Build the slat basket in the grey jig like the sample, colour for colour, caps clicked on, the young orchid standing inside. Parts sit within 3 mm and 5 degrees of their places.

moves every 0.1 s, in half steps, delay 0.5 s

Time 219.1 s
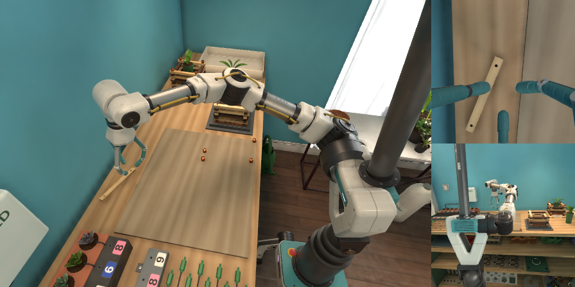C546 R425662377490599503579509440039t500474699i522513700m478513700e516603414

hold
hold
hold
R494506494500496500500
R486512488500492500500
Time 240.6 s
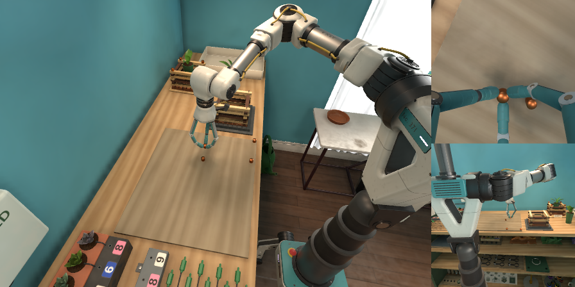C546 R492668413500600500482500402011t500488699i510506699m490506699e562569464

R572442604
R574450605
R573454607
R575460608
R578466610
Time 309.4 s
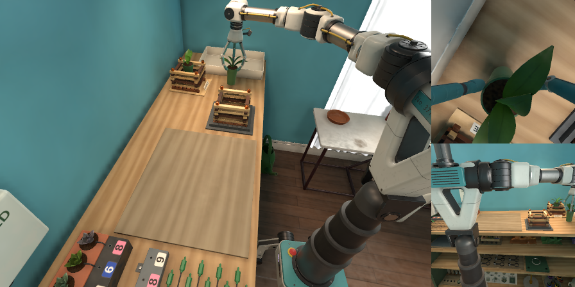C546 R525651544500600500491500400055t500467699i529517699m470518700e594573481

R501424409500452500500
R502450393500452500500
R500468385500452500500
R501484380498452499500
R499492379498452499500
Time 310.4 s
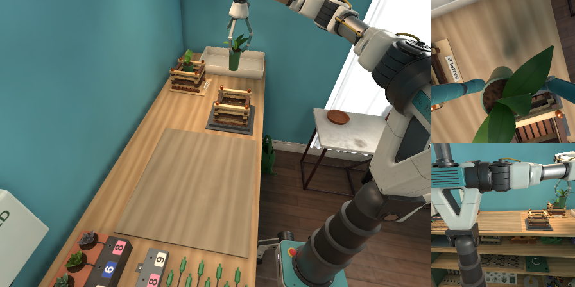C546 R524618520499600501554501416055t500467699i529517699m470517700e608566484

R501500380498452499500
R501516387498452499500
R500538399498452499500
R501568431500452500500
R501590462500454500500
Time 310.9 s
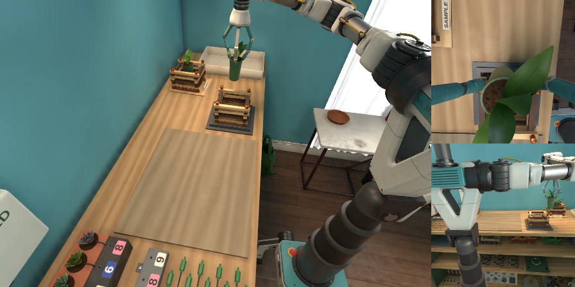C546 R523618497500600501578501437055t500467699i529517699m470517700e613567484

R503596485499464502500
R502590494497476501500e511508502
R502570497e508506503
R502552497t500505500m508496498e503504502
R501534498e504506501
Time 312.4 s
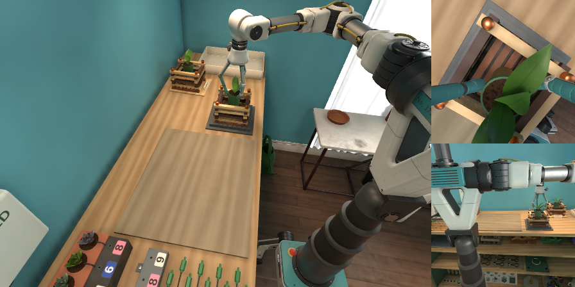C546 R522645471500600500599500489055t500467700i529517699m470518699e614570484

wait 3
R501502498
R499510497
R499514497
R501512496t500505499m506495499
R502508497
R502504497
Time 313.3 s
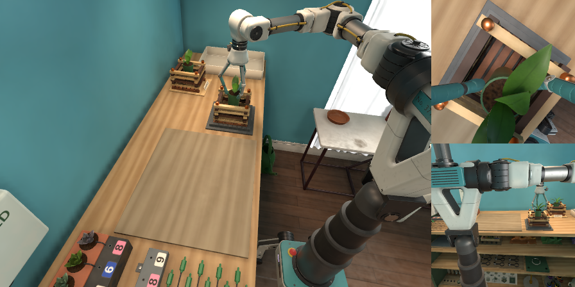C546 R522646472500600500599501489055t500467700i529517699m470518699e614570484

hold
hold
hold
R504500498t500504499i495497499m506497499
Rt500501500i498499500m502499500
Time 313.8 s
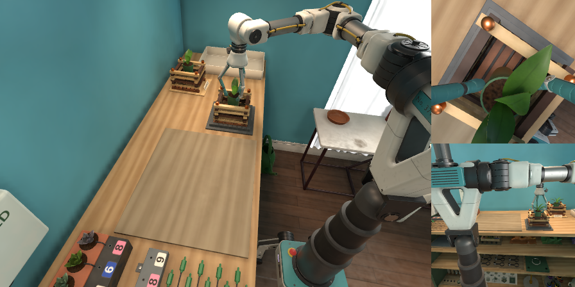C546 R522648471500600500599500489055t500467700i529517699m470517700e614571484

Rt500499500i501500500m499500500
Rt500499500i501501500m499501500
R501496498t500498500i502501500m498501500
R501492498t500498500i502501500m498501500
R501486498t500494500i505503500m495503500
R502480497t500489500i509505500m491505500
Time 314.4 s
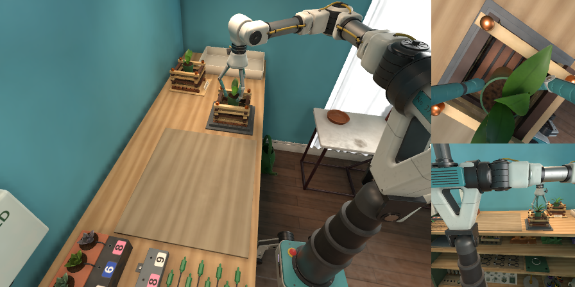C546 R522649471499600500599501489056t500466700i530517699m469517700e614571484

R502470497t500485500i513508500m488507500
R502458497t500484500i515509500m486509500
R502438497t500484500i516509500m485509500
R502420497t500488500
R502402497
R502394497
R502402497
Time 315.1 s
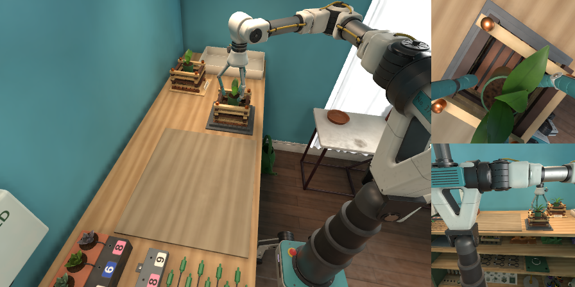C546 R522647472499600500599501489080t500453700i540523699m459523700e614571484

R501416498
R502438497
R501456498
R502474497
hold
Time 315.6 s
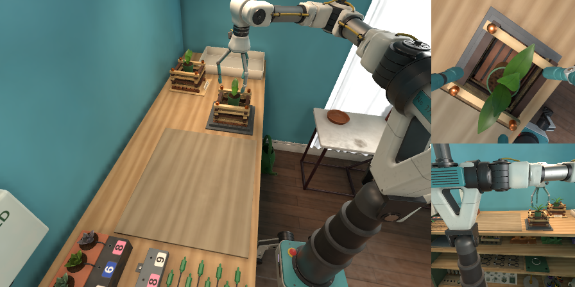C546 R522631471499600500599501489115t500436700i555532699m445532700e613569484

hold
hold
hold
hold
hold
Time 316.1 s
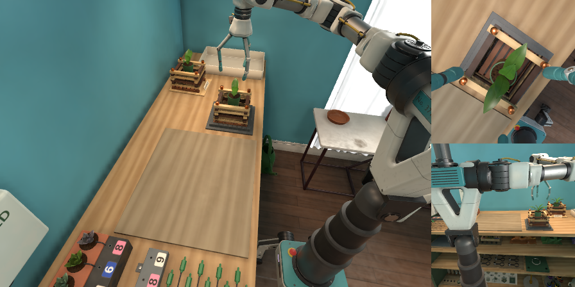C546 R522618472499600500599501489115t500436700i555532699m444532700e611567484

hold
hold
hold
R502496497
hold
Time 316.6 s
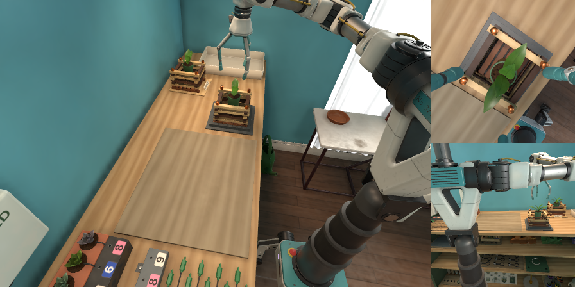C546 R522618472499600500599501489115t500436700i555532699m444532700e611567484

hold
hold
hold
hold
hold
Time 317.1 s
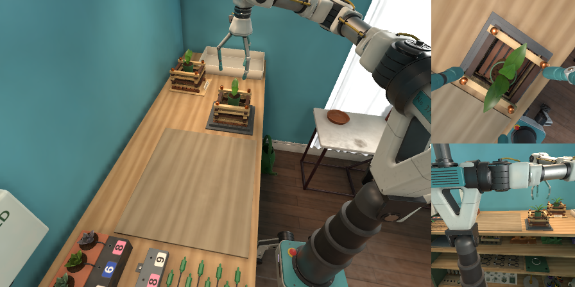C546 R522618472499600500599501489115t500436700i555532699m444532700e611567484

done
